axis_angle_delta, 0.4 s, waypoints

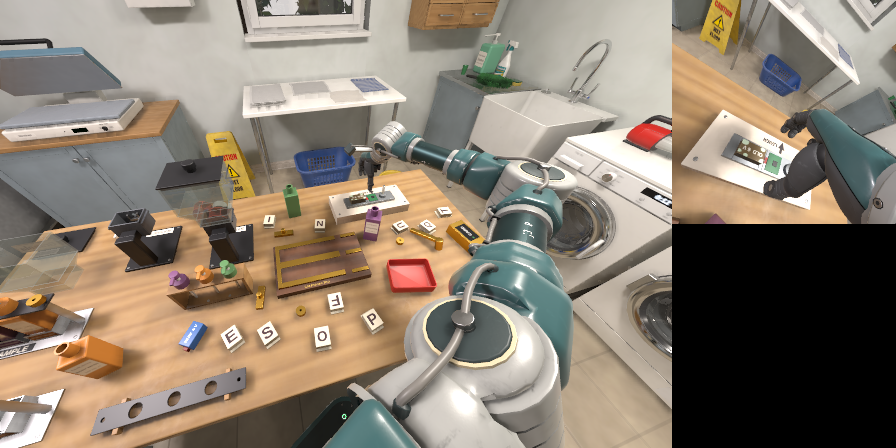R 535 -572 159, 0 0 -100, 85 -53 -1, 77, tips 15 1 124, 24 92 125, 7 93 126, -10 40 66, -21 39 60. Base. Head -41 47. Camera 112 -59 635, 51 -45 -73, -66 -75 0

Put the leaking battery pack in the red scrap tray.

position: 2.5 1.2 -4.2; rotation: -0.09 -0.07 0.99 5.1; gripper: 7.7; thumb: 0.0 -0.1 0.0; index: 0.0 0.0 0.0; middle: 0.0 0.0 0.0; ring: 0.0 0.0 0.0; little: 0.0 0.0 0.0
base: 0.0 0.0 0.0
